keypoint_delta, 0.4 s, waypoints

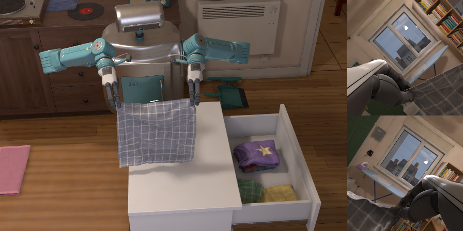R -219 1057 1312, 19 85 -48, 3 -50 -87, 0, tips 15 39 125, 21 50 126, 4 47 126. L 53 1058 1321, 2 87 -50, -4 50 86, 0, tips 15 -39 125, 22 -51 126, 4 -47 126. Base. Camera 1600, -1 65 76, 100 2 0

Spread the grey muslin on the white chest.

Rt501509498i499494498m500497499 Lt500490497i499507497m500503499 B500500500
